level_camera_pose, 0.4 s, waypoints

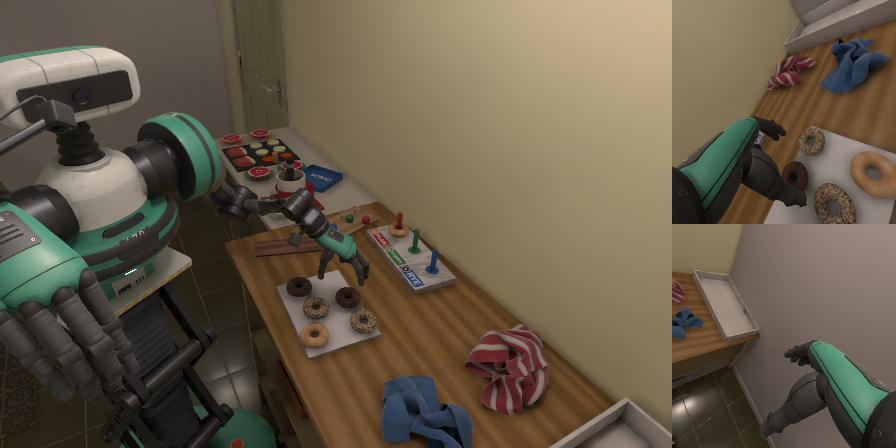R -232 304 267, 0 100 0, 85 0 -53, 96, tips 15 -12 123, 21 106 124, 4 106 125, -13 107 122, -28 104 102. L 17 698 817, 2 100 2, -98 1 18, 88, tips 15 5 125, 24 -98 126, 7 -98 125, -10 -40 66, -22 -39 59. Base. Camera 841, 0 55 83, 100 0 0
R442576317500600500585500447096t500500500i500500500m500500500r500500500l500500500 L504675454502600502402501518088t500500500i500500500m500500500r500500500l500500500 B500500500

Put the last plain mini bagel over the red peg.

L489684436501600502402500518089t500501500
